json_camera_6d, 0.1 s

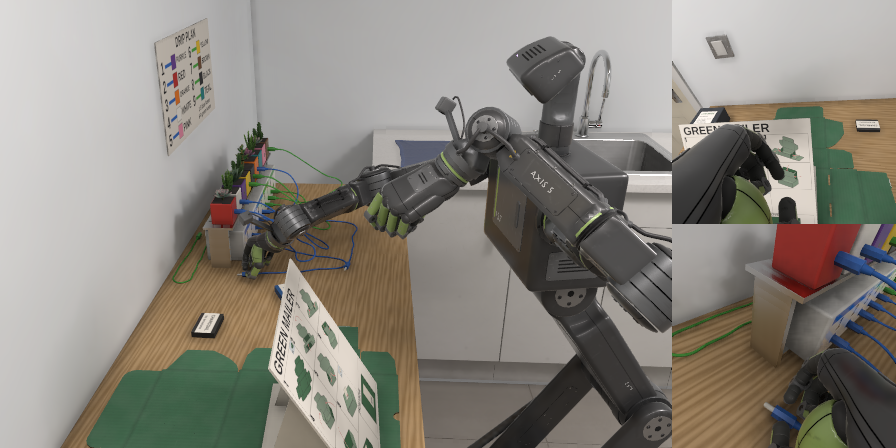R -221 125 1567, -39 89 24, -34 -38 86, 9, tips 17 30 106, 18 64 108, 7 43 74, -10 40 66, -21 39 59. L 93 6 1024, -15 66 73, 93 -16 34, 9, tips 17 -30 107, 18 -64 108, 6 -43 74, -10 -40 66, -21 -39 60. Base. Camera 764, -1 -91 -41
{"right": {"position": [-0.221, 0.125, 1.567], "rotation": [-0.858, -0.253, -0.447, -0.335, -0.383, 0.861], "gripper": 0.009, "thumb": [0.017, 0.030, 0.106], "index": [0.018, 0.064, 0.108], "middle": [0.007, 0.043, 0.074], "ring": [-0.010, 0.040, 0.066], "little": [-0.021, 0.039, 0.059]}, "left": {"position": [0.093, 0.006, 1.024], "rotation": [-0.339, -0.733, 0.590, 0.928, -0.159, 0.336], "gripper": 0.009, "thumb": [0.017, -0.030, 0.107], "index": [0.018, -0.064, 0.108], "middle": [0.006, -0.043, 0.074], "ring": [-0.010, -0.040, 0.066], "little": [-0.021, -0.039, 0.060]}, "base": [0.000, 0.000, 0.000]}

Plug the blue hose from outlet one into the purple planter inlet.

{"right": {"position": [-0.221, 0.136, 1.573], "rotation": [-0.857, -0.255, -0.447, -0.335, -0.383, 0.861], "gripper": 0.009, "thumb": [0.017, 0.030, 0.106], "index": [0.017, 0.064, 0.108], "middle": [0.006, 0.043, 0.074], "ring": [-0.010, 0.040, 0.066], "little": [-0.022, 0.039, 0.060]}, "left": {"position": [0.093, 0.005, 1.024], "rotation": [-0.339, -0.733, 0.590, 0.928, -0.159, 0.336], "gripper": 0.009, "thumb": [0.017, -0.030, 0.107], "index": [0.018, -0.064, 0.108], "middle": [0.006, -0.043, 0.074], "ring": [-0.010, -0.040, 0.066], "little": [-0.021, -0.039, 0.060]}, "base": [0.000, 0.000, 0.000]}
